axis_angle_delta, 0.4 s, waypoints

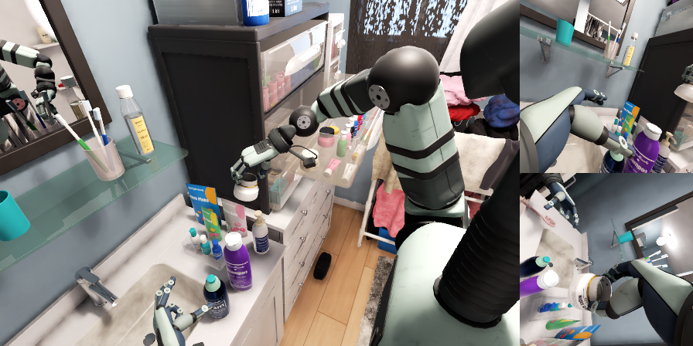R 489 -184 348, 36 5 -93, 58 77 27, 41, tips 13 13 104, 20 67 105, 5 67 105, -9 36 47. L 478 92 238, 12 -95 -29, -97 -5 -24, 81, tips 13 11 103, 20 -89 104, 5 -89 105, -9 -33 56. Camera 170 263 774, 43 -68 -60, -87 -49 -7

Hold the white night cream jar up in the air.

right position: -1.0 12.4 -8.4; rotation: 0.20 -0.56 0.80 14.7; gripper: 2.7; thumb: 0.1 2.0 -0.4; index: -0.1 -1.0 -0.1; middle: 0.0 -1.0 -0.2; ring: 0.0 0.0 0.1
left position: 0.3 -5.4 -2.5; rotation: 0.90 -0.40 -0.19 1.1; thumb: 0.0 0.0 0.0; index: 0.0 0.0 0.0; middle: 0.0 0.0 0.0; ring: 0.0 0.0 0.1
